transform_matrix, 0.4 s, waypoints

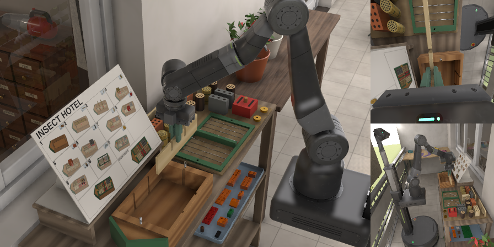R 490 125 1026, 0 -1 -100, -100 4 0, 7. Base. Camera -94 1282 1995, 35 -74 -58, -90 -43 0
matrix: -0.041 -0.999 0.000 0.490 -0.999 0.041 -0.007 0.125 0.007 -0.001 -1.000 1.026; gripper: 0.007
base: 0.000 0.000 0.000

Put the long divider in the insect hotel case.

matrix: -0.032 -0.999 -0.004 0.462 -0.999 0.032 0.000 0.272 0.000 0.004 -1.000 1.014; gripper: 0.000
